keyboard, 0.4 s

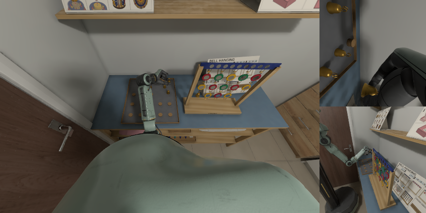R 66 588 606, 83 55 11, -16 4 99, 8, tips 19 37 149, 21 74 150, 8 54 76, -13 52 67. Base. Camera 1549, 0 84 54, 100 0 0

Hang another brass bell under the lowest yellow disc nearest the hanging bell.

> d19 f9 s72 k1 q16 j3 x8
